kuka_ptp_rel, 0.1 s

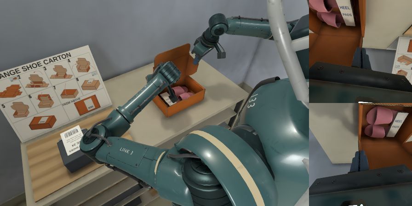R joints 84 41 -79 102 72 -85 44, 532 -153 180, 34 7 -94, -26 96 -2, 2. L joints 65 31 -70 114 35 -85 59, 523 65 159, 66 -13 -74, 24 97 4, 2. Torso joints 361. Base. Camera -15 362 696, 60 -31 -73, -50 -86 -4

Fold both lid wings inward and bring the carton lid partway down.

R: PTP_REL {A1 -0.19, A2 -0.52, A3 -0.05, A4 0.87, A5 -1.45, A6 -0.88, A7 5.15}
R: GRIP(0.0)
L: PTP_REL {A1 -0.62, A2 -1.77, A3 -0.45, A4 -0.06, A5 -3.02, A6 -2.74, A7 4.24}
L: GRIP(0.5)
